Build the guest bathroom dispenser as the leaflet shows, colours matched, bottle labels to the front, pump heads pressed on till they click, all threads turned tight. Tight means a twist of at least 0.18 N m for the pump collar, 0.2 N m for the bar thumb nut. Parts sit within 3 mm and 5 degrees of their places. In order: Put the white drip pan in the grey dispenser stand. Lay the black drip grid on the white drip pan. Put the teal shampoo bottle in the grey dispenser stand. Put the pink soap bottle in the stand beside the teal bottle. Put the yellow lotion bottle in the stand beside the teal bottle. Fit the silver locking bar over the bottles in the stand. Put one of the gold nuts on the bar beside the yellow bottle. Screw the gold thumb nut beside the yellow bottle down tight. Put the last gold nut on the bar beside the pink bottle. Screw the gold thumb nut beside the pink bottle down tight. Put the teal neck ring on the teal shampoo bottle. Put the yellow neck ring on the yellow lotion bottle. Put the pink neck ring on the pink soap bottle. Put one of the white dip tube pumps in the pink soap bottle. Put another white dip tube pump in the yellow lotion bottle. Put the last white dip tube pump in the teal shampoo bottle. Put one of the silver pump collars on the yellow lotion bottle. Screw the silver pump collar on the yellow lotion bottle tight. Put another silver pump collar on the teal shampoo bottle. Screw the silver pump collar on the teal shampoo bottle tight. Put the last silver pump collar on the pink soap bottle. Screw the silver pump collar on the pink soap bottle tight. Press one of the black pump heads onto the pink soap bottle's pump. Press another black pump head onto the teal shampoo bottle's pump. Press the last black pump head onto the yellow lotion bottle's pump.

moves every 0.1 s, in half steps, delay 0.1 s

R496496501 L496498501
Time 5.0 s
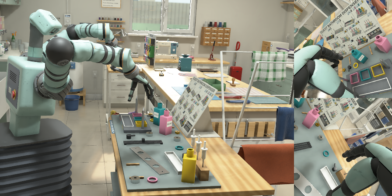C514 R496584601500600500585500553081t513490603i520589604m505590605e428530533 L470564688500600500415500447080t513510603i518411604m503410605e400526732

hold
Ri501500500
Rm501500500
Ri502500500m502500500
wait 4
R502500500i500499500 L495498505
R521512494500506500500t500506501i500492501m500494500 L486504525500504500500
R542526487500512500500t500511501m500488500 L476512547500508500500
R564540483500516500500t500508501i500493501m500488500 L468522571500510500500
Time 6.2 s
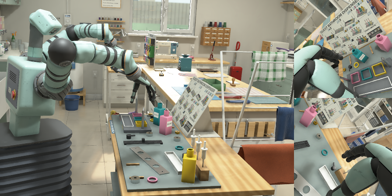C514 R500586599500600500587500550080t513493604i520584605m505587605e430530533 L469565692500600500414500449080t513510603i518411604m503410605e399527734

R579548478500520498500t500505500i500495500m500495500 L462526584500512500500
R585554475498520498500t500501500i500499500 L459526588500512500500
R587554473498520498500t500511501i500495501m500496500 L457526591500512500500
R587554473499522496500t500502500i500499500m500498500 L455526589500512502500
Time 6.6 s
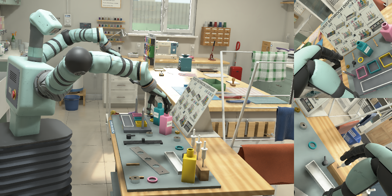C514 R521599594499600500593501536065t513501605i520579606m505578605e447541535 L459572713501600500409501458080t513510603i518411604m503410605e383537754

R581558474499522496500t500508500i500496500m500496500 L455526589500512502500
R565570478500518498500t501517499i500491500m500492499 L457528591500514500500
R546582486500512498500t500499500i500501500m500499500 L457528591500514500500
R525590494497506496500t500493500i500503500m500503500 L457528591500512502500
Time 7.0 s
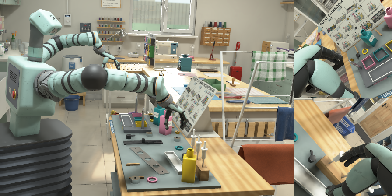C514 R535613590499600501597501524047t513513605i520572606m505572605e456551536 L451578730501600500406501467080t513510603i518411604m503410605e369545763

R508592497 L457528589500512502500
R498588498 L458526586500512500500
R496580501 L461522580500512500500
R498562500 L469518564500508500500
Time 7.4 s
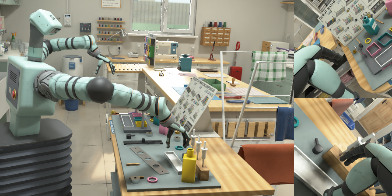C514 R537633589500600500597500522062t513503605i520577606m505576605e461562538 L442584749501600500403501476080t513510603i518411604m503410605e351551768

R498540500 L479512544500506500500
R498520498 L490506522
L495500505
hold
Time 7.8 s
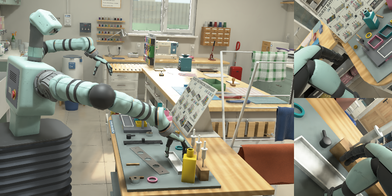C514 R537641589500600500597500522062t513502605i520577606m505577605e463568539 L438587757501600500402501480080t513510603i518411604m503410605e343553768

R498496500
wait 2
R498494500 L496496501
R496492501
hold
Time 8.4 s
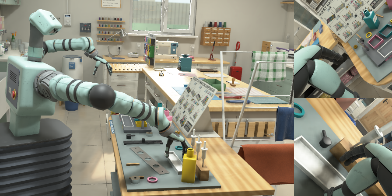C514 R537641589500600500597500522062t513502605i520577606m505577605e463568539 L438587757500600500402500480080t513510603i518411604m503410605e343553768

L498496498
hold
hold
R500512498t500503499i500497499m500495500
R500526498
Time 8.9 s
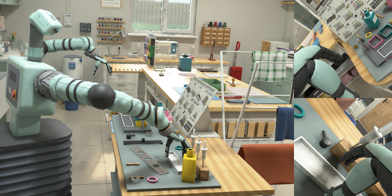C514 R537641589500600500597500522062t513502605i520577606m505577605e463568539 L438587757500600500402500480080t513510603i518411604m503410605e343553768

R500530500t500503500i500497500m500495500
R498526500t500505500i500494500m500495500
R498512500t500506500m500495500
Ri500495500m500495500
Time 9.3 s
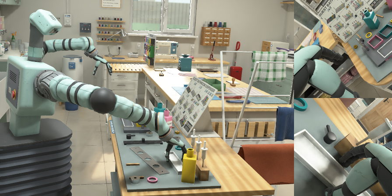C514 R537647589500600500597500522054t513506605i520573605m505571605e464572539 L438587757500600500402500480080t513510603i518411604m503410605e343553768

Rt500505500i500495500m500495500
Rt500504500i500495500m500495500
Rt500504500i500495500m500495500
Rt499500500i501500500m500499500
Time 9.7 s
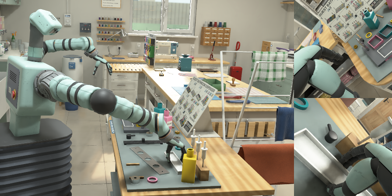C514 R537648589500600500597500522042t513511604i520566605m505566605e464573539 L438587757500600500402500480080t513510603i518411604m503410605e343553768

Rt500511499i500496500m500495499
Rt501523496i499490499m500490497
Rt502531492i498486497m500486495
hold
Rt503531491i499484496m499483495
R498494498m499484495
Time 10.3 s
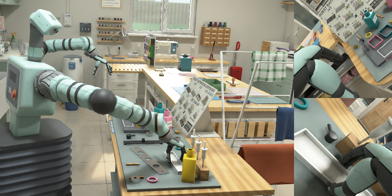C514 R537648589500600500597500522038t513514605i520564605m506564605e464573539 L438587757500600500402500480080t513510603i518411604m503410605e343553768

R498480498
R496464501
R496456501
R498458500
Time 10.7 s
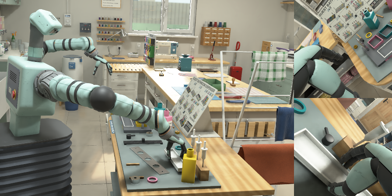C514 R537643589500600500597500522038t513513605i520564605m505564605e463570539 L438587757500600500402500480080t513510603i518411604m503410605e343553768

R498474500
hold
hold
hold
R498476500
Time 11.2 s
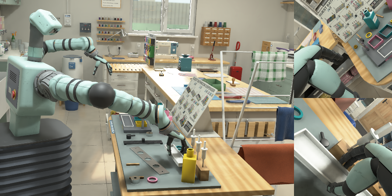C514 R537639589500600500597500522038t513513605i520564605m505564605e462567538 L438587757500600500402500480080t513510603i518411604m503410605e343553768

R496454501
R493446505
R489448518
R481456542
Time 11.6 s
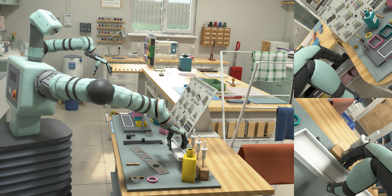C514 R537632590500600500597500522038t513513605i520564605m505564605e461563538 L438587757500600500402500480080t513510603i518411604m503410605e343553768

R469466566500502500500
R462470584e524508522
R459470592e531520527
R458472595500500502500e536526532
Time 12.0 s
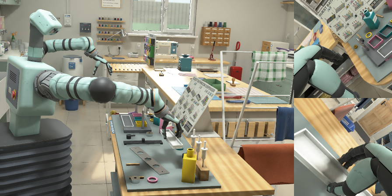C514 R531624603501600500598499521038t513513605i520564605m505564605e464563540 L438587757500600500402500480080t513510603i518411604m503410605e343553768

R456472595500502502500
R456474595
R458472595
R458472595
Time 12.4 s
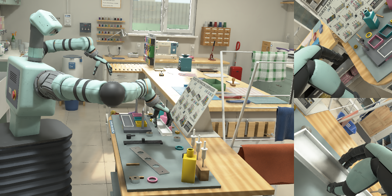C514 R520618627500600500598500520038t513513605i520564605m505564605e474570553 L438587757500600500402500480080t513510603i518411604m503410605e343553768

R458472595500502500500
R456472595
R456474595
R456476595
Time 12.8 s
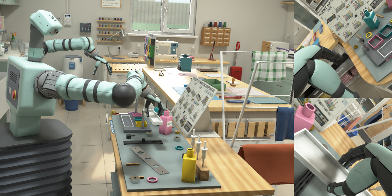C514 R512613645500600500598500519038t513513605i520564605m505564605e481572566 L438587757500600500402500480080t513510603i518411604m503410605e343553768

R456480595502502500500
R458486597
R458490597
R456496595
